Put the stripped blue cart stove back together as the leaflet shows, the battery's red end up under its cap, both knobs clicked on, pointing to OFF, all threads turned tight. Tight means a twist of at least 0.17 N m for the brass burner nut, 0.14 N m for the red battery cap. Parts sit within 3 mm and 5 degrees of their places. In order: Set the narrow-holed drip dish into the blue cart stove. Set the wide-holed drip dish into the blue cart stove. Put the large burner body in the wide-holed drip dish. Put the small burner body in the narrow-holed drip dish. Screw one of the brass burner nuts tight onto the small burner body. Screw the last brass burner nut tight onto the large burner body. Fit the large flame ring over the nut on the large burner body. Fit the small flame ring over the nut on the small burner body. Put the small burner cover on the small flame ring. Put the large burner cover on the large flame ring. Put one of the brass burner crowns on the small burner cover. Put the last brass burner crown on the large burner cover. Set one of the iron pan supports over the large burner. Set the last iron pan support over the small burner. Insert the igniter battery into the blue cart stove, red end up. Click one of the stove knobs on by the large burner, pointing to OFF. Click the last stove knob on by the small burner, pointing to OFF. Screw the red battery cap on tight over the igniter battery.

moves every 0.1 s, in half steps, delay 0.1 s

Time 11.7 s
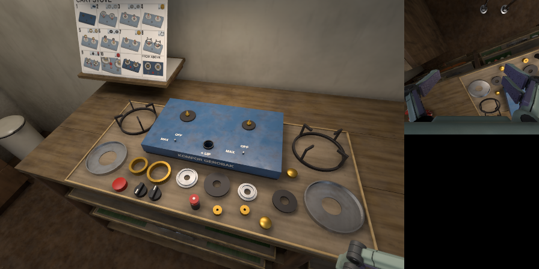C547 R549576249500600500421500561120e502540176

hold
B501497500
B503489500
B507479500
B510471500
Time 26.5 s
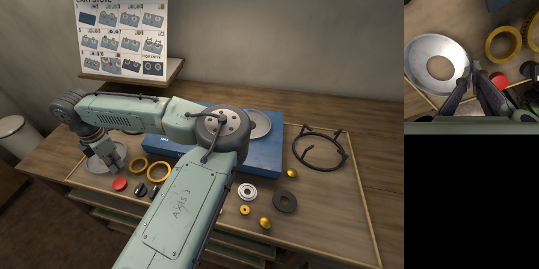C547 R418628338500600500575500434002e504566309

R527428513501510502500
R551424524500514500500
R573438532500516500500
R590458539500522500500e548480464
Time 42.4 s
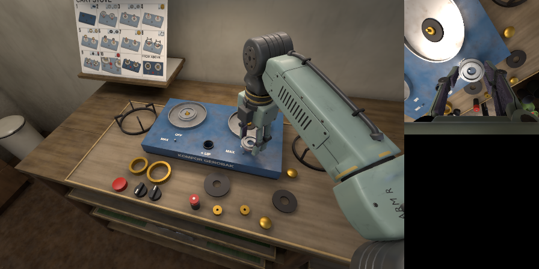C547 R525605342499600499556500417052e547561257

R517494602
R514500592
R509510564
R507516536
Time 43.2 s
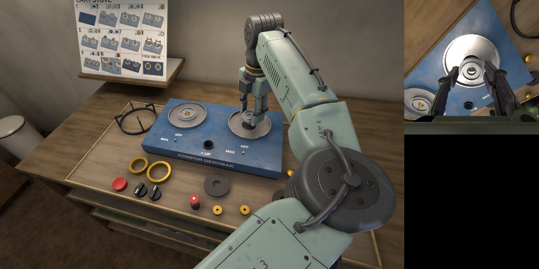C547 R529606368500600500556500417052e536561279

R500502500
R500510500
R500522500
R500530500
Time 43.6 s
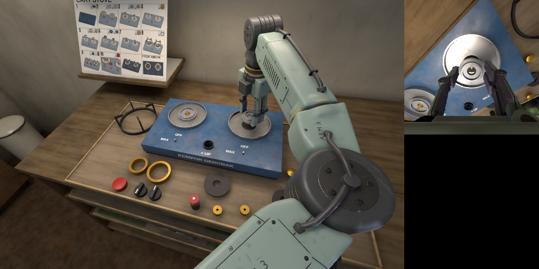C547 R529607368500600500556500417052e536561279

R500532500
R500526500e504506493
R500520500
hold
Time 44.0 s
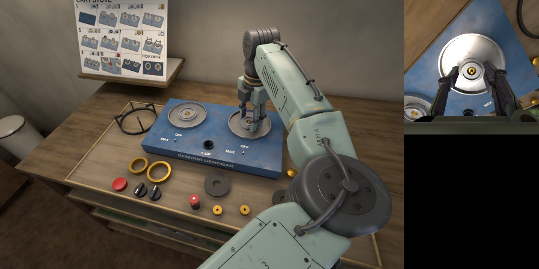C547 R529613368500600500556500417052e537564279

hold
hold
R500502500500500500512
hold
hold
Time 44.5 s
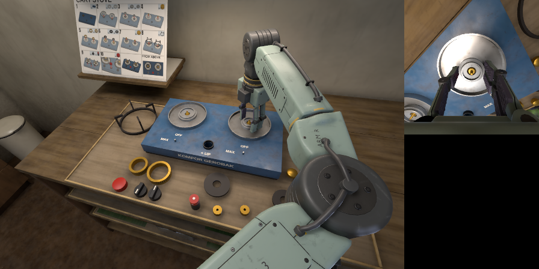C547 R529614368500600500556500417052e537564278

hold
hold
hold
R500492500
R500480500
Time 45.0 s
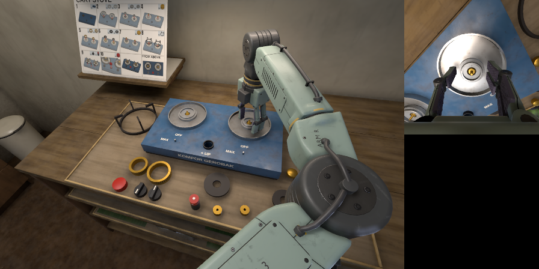C547 R529614368500600500556500417064e537564278

R498468492500500500474
R495458478
R492464454500498500500
R487480424e537494430
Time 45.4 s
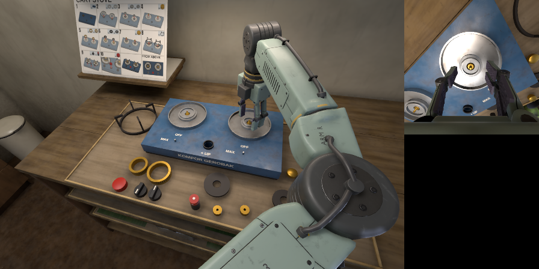C547 R528608366500600500556500417056e537562277

R485502402500498500500e544500411
R484512394500496500500e541506408
R481516391e536512405
R481518389499496502500e531516403
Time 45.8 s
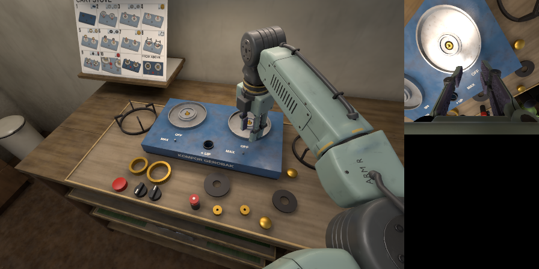C547 R526607348501600501558500418038e546561261

R481518389497494503500e524516407
R481518391496494501500e518518409
R482520393498494501500e512518409
R482524393e507520401
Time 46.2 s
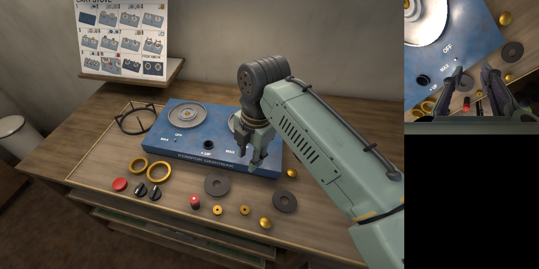C547 R522610325501600501561500420038e551565241

R483532403499496502500e501524414
R484546415e498528419
R491550442e496532447
R495542470e498524471
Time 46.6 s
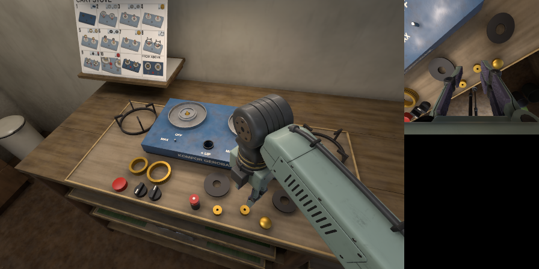C547 R519617305500600501563501422038e552569222

R496528489
R499512496
hold
hold
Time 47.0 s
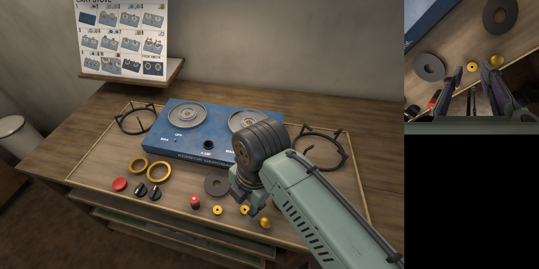C547 R518623301500600501563501422038e551573217

hold
R500510500500498500496
R500520500
R500526500
R501524502
